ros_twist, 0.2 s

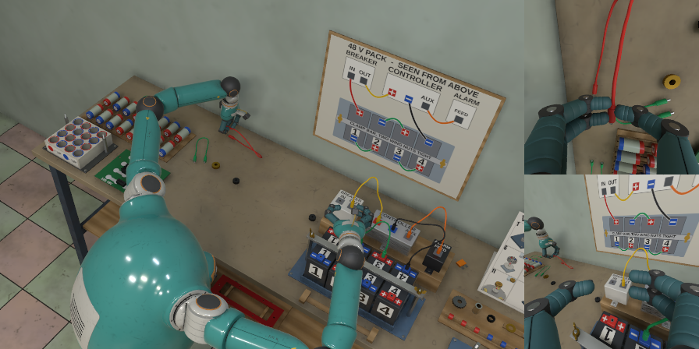R 594 -93 299, 54 81 -24, 83 -56 -1, 42, tips 0 -30 130, 12 29 131, -12 29 131. L 507 564 99, 5 14 -99, -83 -54 -12, 4, tips 0 12 130, 12 -8 130, -12 -10 131. Base. Camera -196 -925 1603, 34 59 -73, 89 -45 5

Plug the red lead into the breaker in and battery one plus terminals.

right_twist: {linear: {x: 0.000, y: 0.007, z: -0.004}, angular: {x: 0.00, y: 0.00, z: 0.00}}
right_gripper: {position: 0.042}
right_thumb: {thumb_x: 0.000, thumb_y: 0.000, thumb_z: 0.000}
right_index: {index_x: 0.000, index_y: 0.000, index_z: 0.000}
right_middle: {middle_x: 0.000, middle_y: 0.000, middle_z: 0.000}
left_twist: {linear: {x: 0.013, y: -0.100, z: 0.267}, angular: {x: -0.67, y: -0.40, z: -0.03}}
left_gripper: {position: 0.000}
left_thumb: {thumb_x: 0.000, thumb_y: -0.005, thumb_z: -0.002}
left_index: {index_x: 0.000, index_y: 0.006, index_z: -0.005}
left_middle: {middle_x: 0.000, middle_y: 0.005, middle_z: -0.005}
cmd_vel: {linear: {x: 0.000, y: 0.000}, angular: {z: 0.00}}
